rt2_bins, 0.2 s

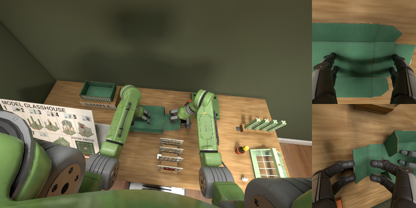R 433 -62 808, -2 35 -94, -6 94 35, 31, tips 18 -27 131, 18 21 130, -18 21 130, -18 -27 131. L 419 165 794, 0 0 -100, -5 100 0, 126, tips 18 74 147, 18 -74 147, -18 -74 147, -18 74 146. Base. Head 8 60. Camera 94 8 1562, 50 7 -87, 14 -99 0

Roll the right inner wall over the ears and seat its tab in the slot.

0 128 133 132 128 128 128 207 128 128 128 128 129 128 128 129 128 128 128 128 128 128 128 128 128 128 18 128 128 128 128 128 128 128 128 128 128 128 128 128 128 128 128 128
